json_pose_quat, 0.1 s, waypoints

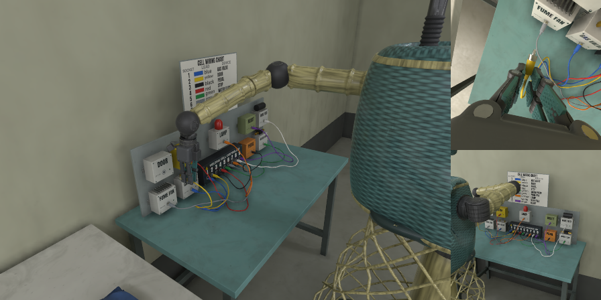R 719 282 226, 7 1 -100, 18 -98 0, 14. Base. Camera -26 971 775, 58 -71 -40, -79 -61 -3
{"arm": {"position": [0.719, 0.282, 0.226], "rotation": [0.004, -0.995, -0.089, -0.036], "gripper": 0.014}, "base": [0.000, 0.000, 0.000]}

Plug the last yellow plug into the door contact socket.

{"arm": {"position": [0.796, 0.274, 0.219], "rotation": [0.000, -0.999, -0.020, -0.040], "gripper": 0.008}}
